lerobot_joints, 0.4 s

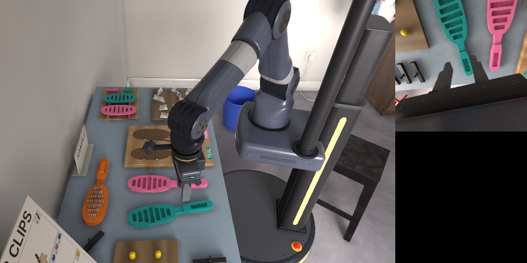R joints -63 45 65 0 70 39, 306 483 96, 0 0 -100, 40 -92 0, 38. Torso joints 432. Base. Camera 237 1003 717, 7 -77 -63, -99 -15 8
{"j1.pos": -63.0, "j2.pos": 45.1, "j3.pos": 65.2, "j4.pos": 0.0, "j5.pos": 69.9, "j6.pos": 39.5, "grip.pos": 34, "t1.pos": 431.9, "forward.pos": 0.0, "left.pos": 0.0, "turn_left.pos": 0.0}

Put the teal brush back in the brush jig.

{"j1.pos": -62.9, "j2.pos": 48.4, "j3.pos": 68.2, "j4.pos": 0.2, "j5.pos": 63.3, "j6.pos": 39.2, "grip.pos": 34, "t1.pos": 431.9, "forward.pos": 0.0, "left.pos": 0.0, "turn_left.pos": 0.0}
